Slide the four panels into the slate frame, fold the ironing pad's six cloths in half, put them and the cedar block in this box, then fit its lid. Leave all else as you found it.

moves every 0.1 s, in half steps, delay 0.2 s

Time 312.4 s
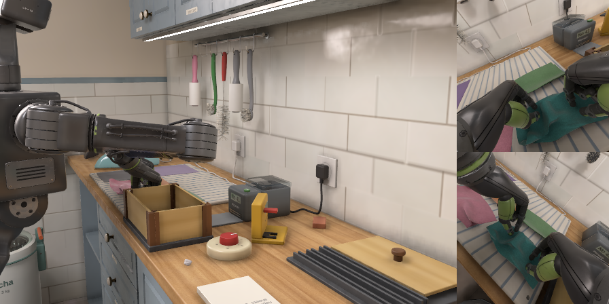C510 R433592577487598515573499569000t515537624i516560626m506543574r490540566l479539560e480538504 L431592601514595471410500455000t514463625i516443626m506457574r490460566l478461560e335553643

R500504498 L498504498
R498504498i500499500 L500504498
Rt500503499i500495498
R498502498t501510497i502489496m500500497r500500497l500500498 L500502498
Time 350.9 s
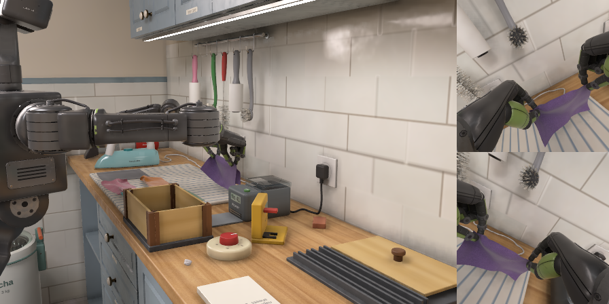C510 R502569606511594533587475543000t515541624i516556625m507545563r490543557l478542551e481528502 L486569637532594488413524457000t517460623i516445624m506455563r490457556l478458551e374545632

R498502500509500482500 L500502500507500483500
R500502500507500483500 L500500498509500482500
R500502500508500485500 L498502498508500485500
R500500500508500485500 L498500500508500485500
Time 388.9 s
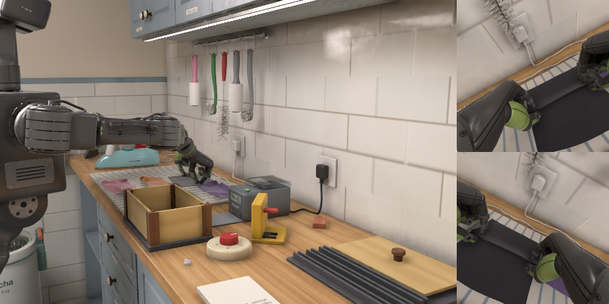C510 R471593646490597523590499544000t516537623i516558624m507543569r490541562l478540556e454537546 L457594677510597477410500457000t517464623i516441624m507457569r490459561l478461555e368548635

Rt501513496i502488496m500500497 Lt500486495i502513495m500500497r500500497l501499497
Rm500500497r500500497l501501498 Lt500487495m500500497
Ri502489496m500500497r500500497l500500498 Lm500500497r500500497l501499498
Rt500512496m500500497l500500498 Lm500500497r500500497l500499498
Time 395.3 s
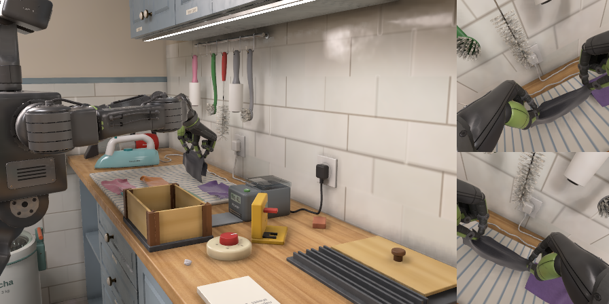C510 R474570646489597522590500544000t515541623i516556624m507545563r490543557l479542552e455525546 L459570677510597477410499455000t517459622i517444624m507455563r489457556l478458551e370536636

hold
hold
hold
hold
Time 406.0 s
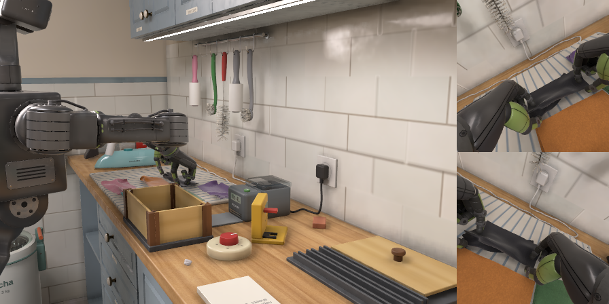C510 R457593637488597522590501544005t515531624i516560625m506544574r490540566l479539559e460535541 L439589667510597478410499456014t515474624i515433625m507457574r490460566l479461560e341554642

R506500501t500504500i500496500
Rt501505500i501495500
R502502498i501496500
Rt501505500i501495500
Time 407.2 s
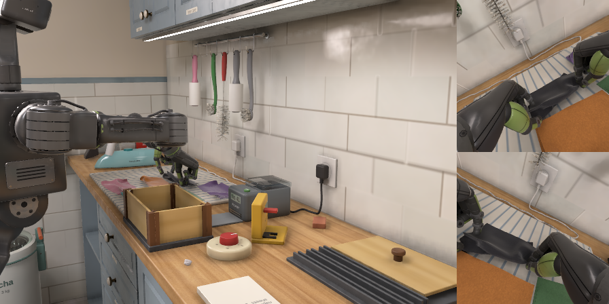C510 R458593638488597522590502544000t515540626i517551625m506544574r490540566l478539560e460535542 L439589667510597478410499456014t515474624i515433625m507457574r490460566l479461560e341554642

Rt501517495i502487495
Rt502517495i502487495m500500497r500500497l501500497
Rm500500497r500500497
Rt502518494m500500497r500500497l500500498
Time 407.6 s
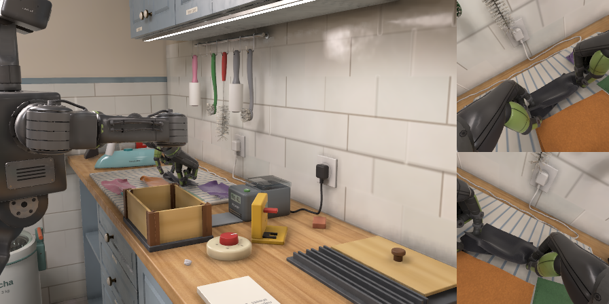C510 R458593638488597522590502544000t514540626i517549625m506544571r490540563l479539557e460535542 L439589667510597478410499456014t515474624i515433625m507457574r490460566l479461560e341554642

Rm500500497r500500497l500500498
Rm500500497r500500497l500500498 Lt500498500i500501500
Rm500500497l500501498 Lt500494500i500505500
Rm500500497r500501498l500501498
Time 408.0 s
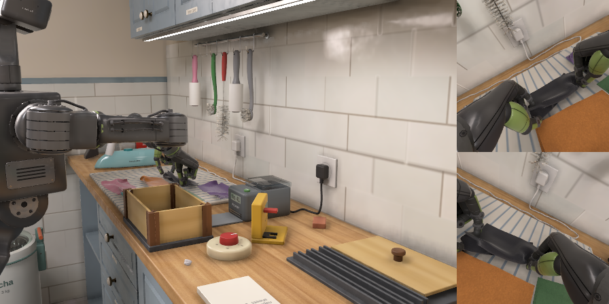C510 R458593638488597522590502544000t514540626i517549625m506544567r491540559l479539554e460535542 L439589667510597478410499456013t515473624i515433625m507457574r490460566l479461560e341554642

Rm500500497 Lt500495500i500505500
Rm500501498r499501499l500501499 Lt500496500i501505500
Rr499501499l500501499 Lt500496500i501505500
Lt500496500i501505500
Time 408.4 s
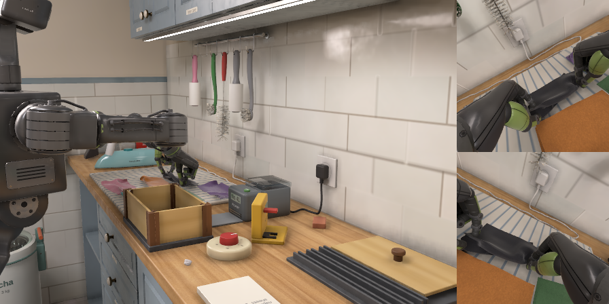C510 R458593638488597522590502544000t514540626i517549625m506544564r491541558l479540552e460535542 L439589667510597478410499456005t515467624i515439626m507457574r490460566l479461560e341554642

Rr500501499l500501499 Lt500495500i501505500
Rr500501499 Lt499495500i500505500
Rr500502499 Lt500495500i500505500
Lt500495500i500506499
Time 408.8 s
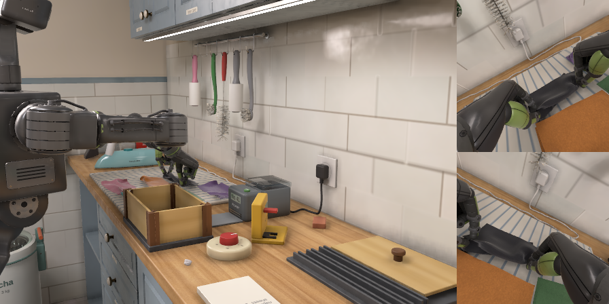C510 R458593638488597522590502544000t514540626i517549625m506545563r490542556l478542551e460535542 L439589667510597478410499456000t515462625i517445626m506457574r490460566l479461560e341554642

Lt500494500i501506499
Lt500493499i501506498
Lt501496498i501503499
Lt501492496i501508497m500500499r500500499l500500499
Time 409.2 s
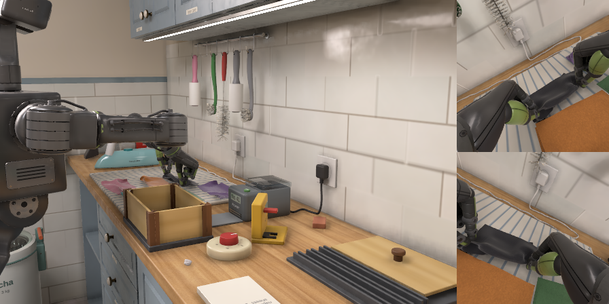C510 R458593638488597522590502544000t514540626i517549625m506545563r490543556l478542551e460535542 L439589667510597478410499456000t514459626i517448626m506457574r490460566l479461560e341554642

Lt501486495i502514495m500500497r500500497l500500497
Lt502485495i503515494
Lm500500497r500500497l501500497
Lm500500497r500500497
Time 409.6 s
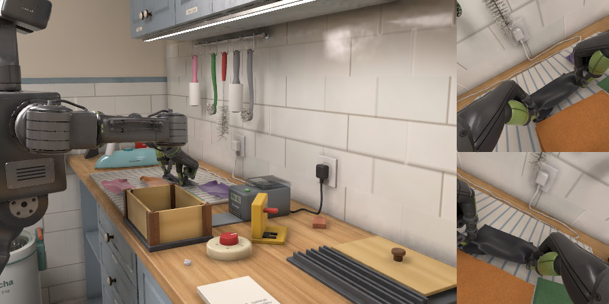C510 R458593638488597522590502544000t514540626i517549625m506545563r490543556l478542551e460535542 L439589667510597478410499456000t514458625i518449626m507457572r490460564l479460557e341554642

Lm500500497r500500497l501500498
Lm500500497r500500497l500500498
Lm500500497r500500497l500500498
Lm500500497l500500498
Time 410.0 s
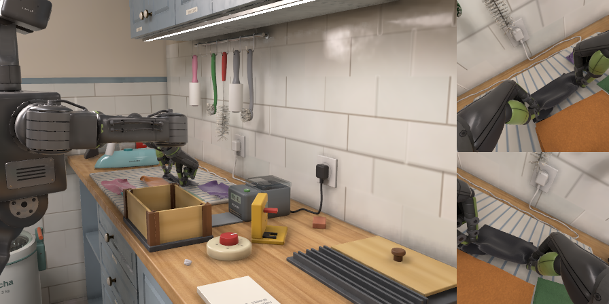C510 R458593638488597522590502544000t514540626i517549625m506545563r490543556l478542551e460535542 L439589667510597478410499456000t515458625i521450626m507456568r490460560l479460555e341554642

Lm500500497r500499498l500499498
R499496496 L499494496
R499488496 L499488496m500499498r500499499l500499499
R499480496 L500482498r499499499l500499499
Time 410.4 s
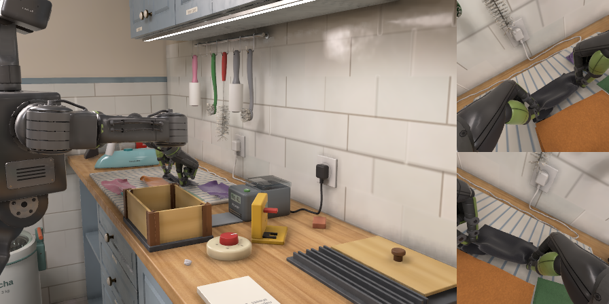C510 R458593638488597522590502544000t513540626i517549625m506545563r490543556l478542551e460535542 L439589666510597477410499456000t515458625i521450626m507456564r490459558l479459552e341554642

R501476496 L499480496m500499499
R499480496 L499484496r500499499
Lr500499499
R500496498 Lt501487496i497511496r500498499
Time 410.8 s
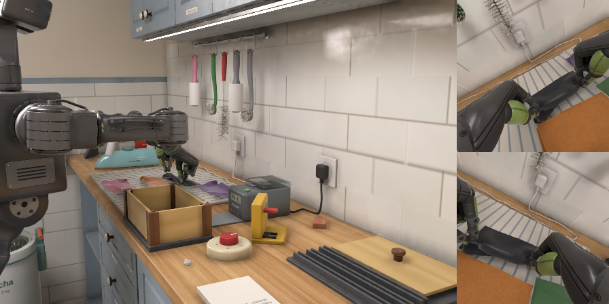C510 R458589638488597522590501544000t513540626i517549625m506545563r490543556l478542551e460533541 L439585666510597478410499456000t515458625i521450626m507455563r490458557l478458551e341552642

Lt501488496
Rt502504499i499502501m500500501r500499501l501499501 Lt501491497i499509497m500500501r500499500
Rt502503499m500499505r500498505l501498504 Lt501498499i500501500m500501503r500501503l501501502
Ri500501500m500499507r500498506l501498506 Lt501498499m500501506r500502506l501502505
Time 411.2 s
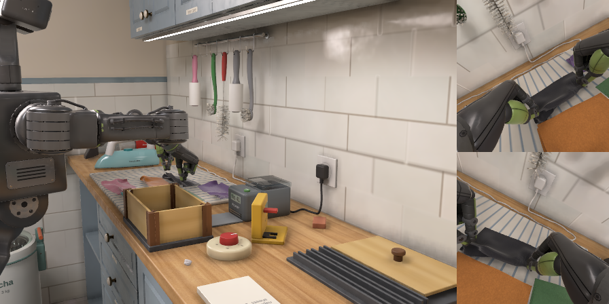C510 R458589638488597521590502544000t513540626i517550625m506545563r490543556l478542551e460533541 L439585667510597477410499456000t514459625i517449625m507455563r490457556l478458551e341552642

Rt502504498i500499499m500499507r500499506l500499505 Lt501496498m500501507r500502506l501502505
Ri500499500m500500505r500499504l500499504 Lt501495498i500503499
Rt501504499i500501501m500500503r500499503 Lt501494498i501504499m500500502l500500501
Rt501504499m500500502l500500502 Lm500500499
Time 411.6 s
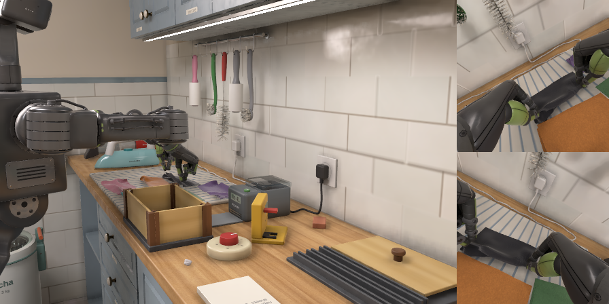C510 R458589638488597522590502544000t514539625i517550625m506543572r490541563l479539557e460533541 L439585666510597478410499456000t514459625i517448626m507457570r490459562l479461556e341552642

Rt502507498i501496499m500500501l501500500 Lr500500499l500499499
Rt502507497i501494498m500500498r500501498l500501498
Rm500500497r500500497 Lm500500499
Rt501506498i501495498m500500497r500500497l500500498 Lr500500499
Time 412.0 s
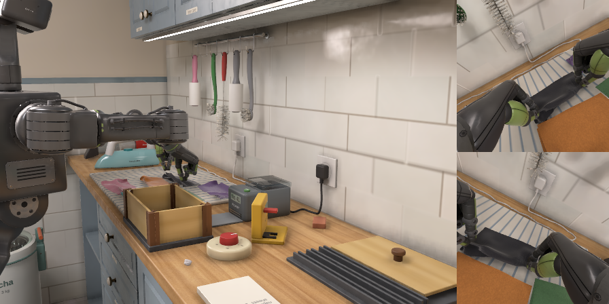C510 R458589638488597522590502544000t514541625i517552626m506543573r490540564l479539558e460533541 L439585667510597478410499456000t514459625i517449626m507457570r490459562l479460556e341552642

Rt501504499i500498499r500500499 Lt501497498i500501499
R500496498t501493500i499509501m500500501r500500501l501500501 L502496498t501508500i499490501m500500502r500500502l500500501
R502494498500498500500t501482500i498520501m500500504r500500502l500500502 L504496497500498500500t501519500i498476502m500500505r500501503l500500502
R502492498502496500500t501479500i499522500m500500504r500500502l500499502 L504496497498496500500t501521500i498474501r500501503
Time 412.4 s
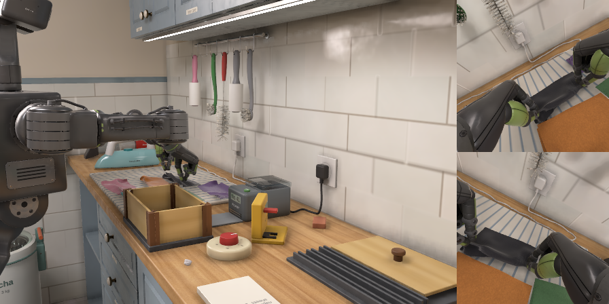C510 R458589638488597521590502544000t514540624i517553626m506543570r490540562l479539557e460533541 L439585667510597478410499456000t514462624i517449626m507457569r490459562l479460556e342552642

R504490499502496500500r500500502l500500502 L506496499498496500500i498480499r500500502l500500502
R504490499502494500500i499507500r500500502 L508496499498496502500t500506499i500493497r500500502
R504490499502494500500i499502500l500500501 L510496498498494502500t500501500i500499498
R504490499502494502500 L510496498498494500500l500501501
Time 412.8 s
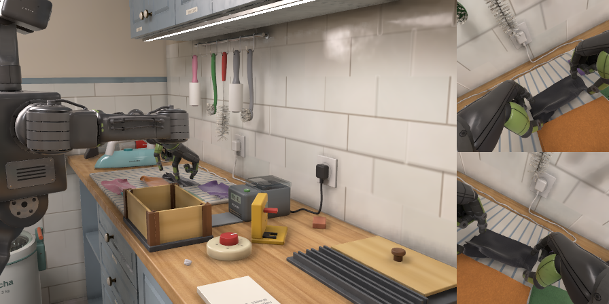C510 R459587638487597522588501547025t515519624i515575626m506543574r490540565l479539559e461532541 L441585667510597476412497453027t515482624i515424626m507457574r490460565l478460558e343552642

R504490501 L508496499498494500500l501501501
R506492501502496500500t500501500i500499500 L508496501
R504496501 L508500501498496502500t500499500i500501500
R506504499500498500500 L508506501e512494498
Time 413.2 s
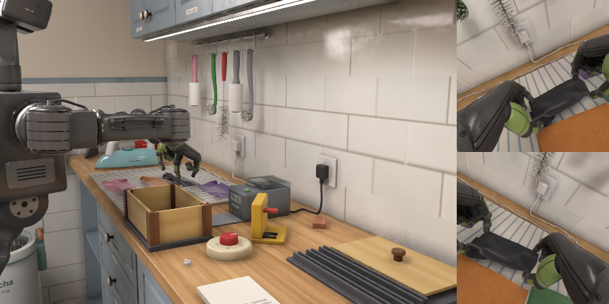C510 R460586639486596523586501551025t515519624i515575626m506543574r490540566l478539560e461532540 L443585668510596475414496450026t515482624i515425625m507457574r490460566l479461560e346552642

R506510499 L506510501
R508512501 L506510501
R504512499 L506512499
R502514498 L504514497
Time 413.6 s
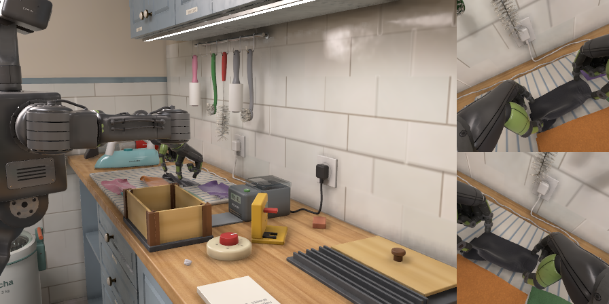C510 R462588640486596522586501551025t515520624i515575626m506543574r490540566l478539560e461533540 L444587668510596475414495449025t515481624i515426625m507457574r490460566l479461560e348551642

R501514496 L499512496
R499510496 L500510498
R500506498 L500508498
R500504498 L499506496
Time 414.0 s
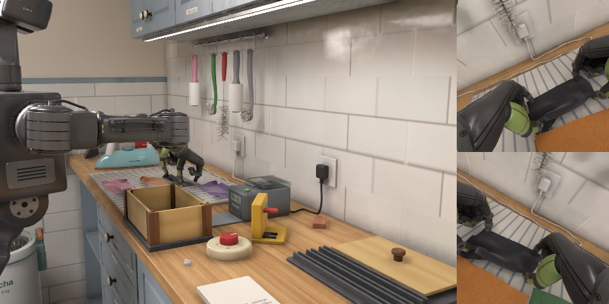C510 R462591640486596522586501551025t515520624i515575626m506543574r490540566l478539560e461534540 L445591668510596475414495449025t515481624i515426625m507457574r490460566l479461560e348552641

R499502496
hold
hold
hold
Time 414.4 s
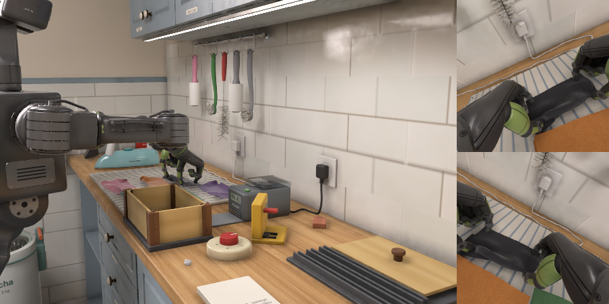C510 R462592640486596522586501551025t515520624i515575626m506543574r490540566l478539560e461535541 L445592668510596475414495449025t515481624i515426625m507457574r490460566l479461560e348553641

R500500498 L500500498
R500504498 L500504498
R499506496 L499504496
R499506496 L499504496
L499504496
Ri500500499 L500504498
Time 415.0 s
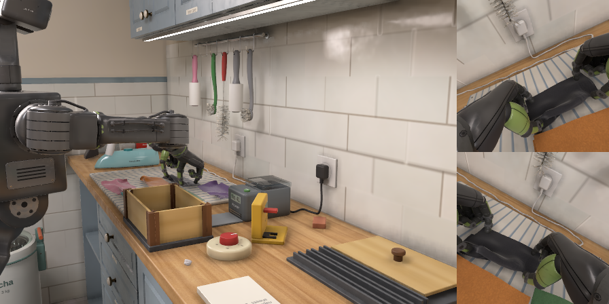C510 R462593640486596523586500551024t515519624i515574626m506543574r490540566l478539560e460535541 L445593668510596475414495449025t515481624i515426625m507457574r490460566l479461560e348554641

hold
Ri500501500
Li499500500
hold
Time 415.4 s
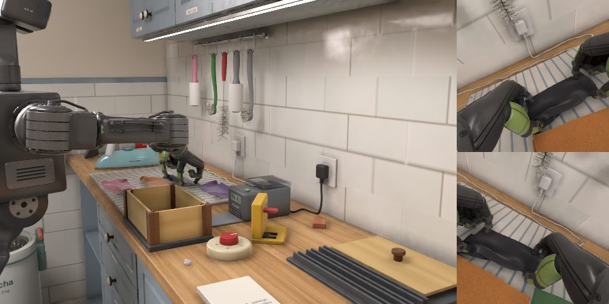C510 R462593640486596523586500551024t515520624i515574625m506543574r490540566l478539560e460536541 L445593668510596475414496449025t515481624i515426625m507457574r490460566l479461560e348554640

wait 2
R497506496500500500500 L500504498502500498500i500499500
R497506496502500498500 L497506496
Ri499501501
L500506498500500500500
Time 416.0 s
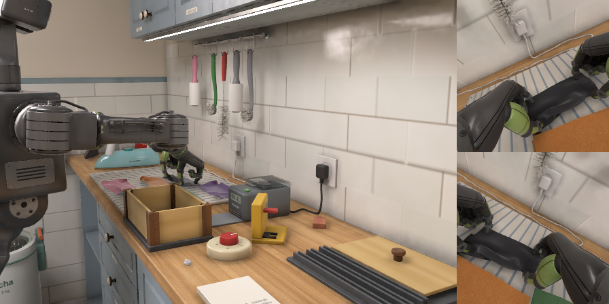C510 R462593640487596523586499551024t515520624i515574625m506543574r490540566l478539560e460536541 L445593668512596476414497449024t515481624i515427625m507457574r490460566l479461560e347554640

Rt500499500
R499506496 Li499499501
hold
Ri500501500
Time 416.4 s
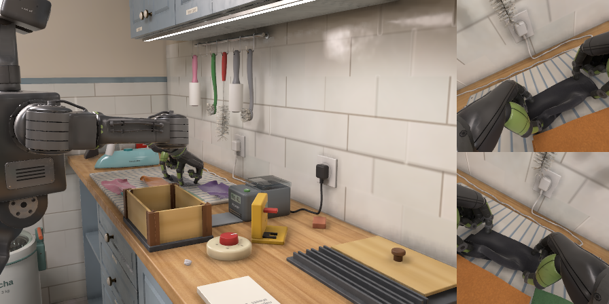C510 R462593640488596524586498551025t515519624i515574626m506543574r490540566l478539560e460536541 L445593668512596476414498449024t515481624i515427626m507457574r490460566l479461560e348554640

hold
R499506496500500500500 Li500497500
R499506496502500498500
hold
Ri500500499 Li499497500
hold
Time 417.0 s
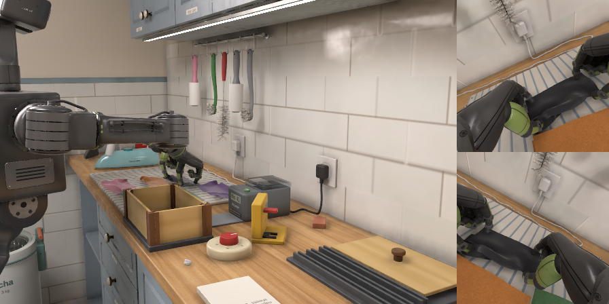C510 R462593640489596525586497551025t515519624i515574625m506543574r490540566l478539560e461536540 L445593668512596476414498449024t515481624i515426625m507457574r490460566l479461560e347554640

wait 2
Rt500503500i501498500 Li499497500
R500506498498500500500t500507499i501494499m500500498r500500498l501500498
Rt500512498i501490499m500500497r500500497
Rm500500497r500500497l501500497 L499508496t499500500i500497500
Rt500506500i500496500m500500497r500500497
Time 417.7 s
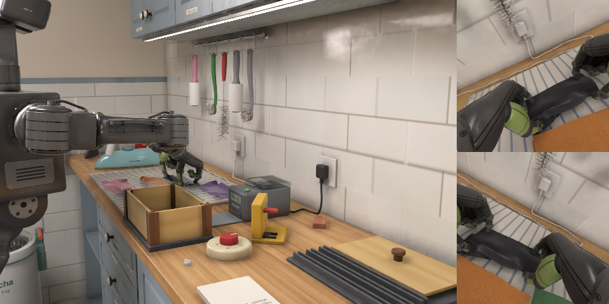C510 R462593640488596524586498551020t516522624i516571624m506543573r490540565l479539558e460536541 L445593668512596476414498449025t515481624i515426625m507457574r490460566l479461560e348554640

Rt500500501m500500497r500500497l500500497 Lt499499500
Ri500500501m500500497r500500497
Rr500501498l500501498 Li500499500
Rr499502500l500501500 Lt500494500i500504500m500500499r500500499l500500499
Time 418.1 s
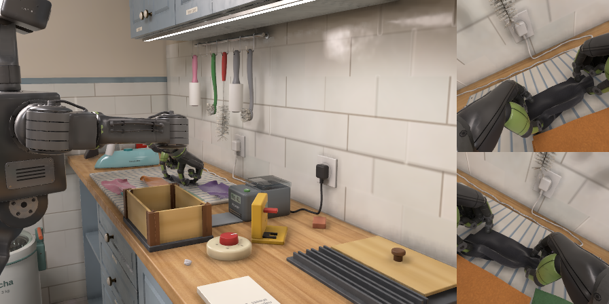C510 R462593640489596524586497551010t516530623i516567625m506543568r490540560l479539555e460536541 L445593668512596476414498449025t515481624i515425625m507457574r490460566l479461560e348554640

Ri499500500m500500501r499501502l500501501 Lt500490499i501509499m500500497r500500497l500500497
R499506496t499498501m500500502l500500502 Lt500488498i501511499
Rm500500503r500500502l500499502 Lt500490498i501507499m500500497r500500497l501500497
Rm500500503r500500502 L500506498t500494499i500502500m500500497r500500497
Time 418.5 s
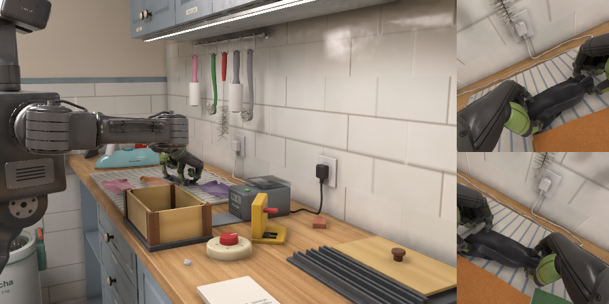C510 R462593640489596524586497551011t516529624i516567625m506543568r490541561l479540555e461536541 L445593668512596475414497449020t515478624i515431625m507457572r490460564l479461558e347554640

Rl501500502 Lt499497500m500500497r500500497l500500498
Rt500498500r500500502 Lt499499500i499498500m500500497r500499498l500499498
Rm500500501 Lm500500499l500499499
Lt499499500i500498501m500500501r499499501l500500501
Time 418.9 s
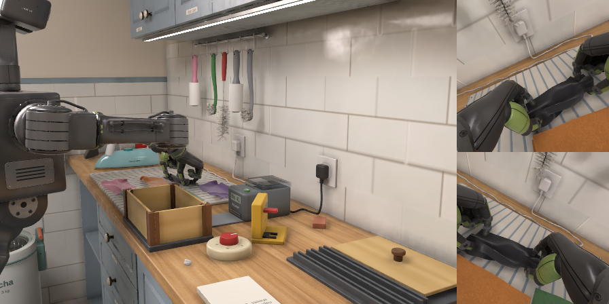C510 R462593640489596524586497551011t515530624i515567625m506543571r490541563l479540557e461536540 L445594668512596475414497449013t516474624i516435624m507456568r491460561l479461555e348554640

Lm500500503l500500502
Rm500501501 Lt499500501i500498501r500500502l500500502
Lm500500503r500500502l500500502
L499506496500500502500t499499500r500500502
L499508496i499500500
R499508494 Lm500500501r500500501l501501501
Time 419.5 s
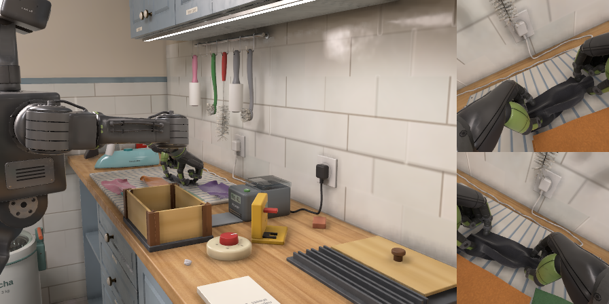C510 R462593640489596524586497551011t515529624i515567625m507544573r490541564l479540558e461536540 L445593668511596476414497449014t516474624i516433625m507457571r490459563l478460557e348554640

hold
Li500499500r500500501
hold
Lm499500501
Rt500500501i500498500 Lt499497500i500501500
Rt500504499i500494499m500500499 Lt499493499i500506499m500499500r500500499
R499506496t500509498i501489498m500500497r500500497l500500498 Lt500488497i501510498m500500497r500500497l500499498
Rt501511497i502487497m500500497 Lt500486496i501512497
Rt501509498i502489497m500500497r500500497l500500498 Lt500487497i501509498m500500497r500500497l501500498
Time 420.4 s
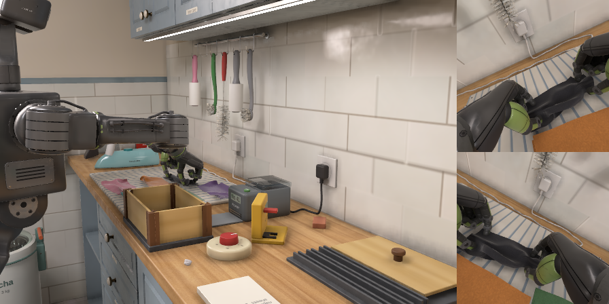C510 R462593640489596525586497551008t516531623i515566625m507544572r490541564l479540558e461536540 L445593668511596476414497449012t516473624i516436624m506456572r490460564l479461558e348554640

R497506496t501506499i501492498m500500497r500500497l501501498 L500504498m500500497r500500497l501499498
Rm500500497l501501498 Lt499492499i501505499m500500497l500499498
Rt500506498i500493498m500500497r500501497l500501498 Lt499492498i501506498m500500497r500499497l500500498
Rt500507498i500492498m500500497l500500498 L499506496t499492498i501506498m500500497l500500498
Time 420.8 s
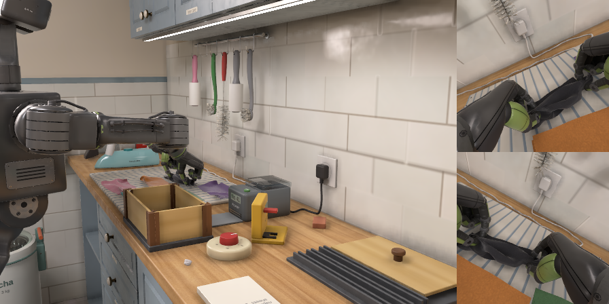C510 R462593640489596524586497551000t516538622i517557623m507544568r490541560l479540555e461536540 L445594668511596476414497449000t517463622i516444623m506457568r490460560l479460555e348554640

Ri501492498m500500497r500501497l500500498 Li501506498r500499498l500499498
R499508494t501507498m500501498l500501498 Lt500492497m500499498r500499498
Rt501508497i502491497r500501498 Lt500491497l500499499
R499508496m500501499 L500508498m500499499r499499499
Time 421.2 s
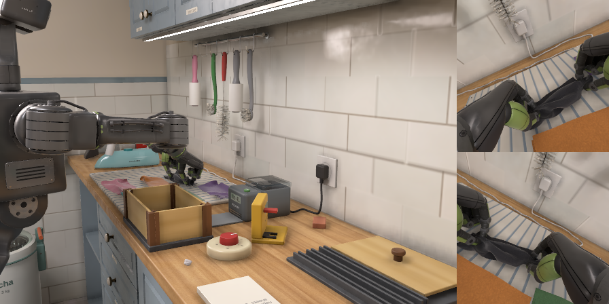C510 R462593640489596525586497551000t516539622i516557624m507544564r490542557l478541552e461536540 L445594668511596476414497449000t517462622i517445623m506456564r490458557l478459552e348554640

Ri501491497 Li501507498m500499499r499499499
R497506496
hold
hold
R499502496 L499502496
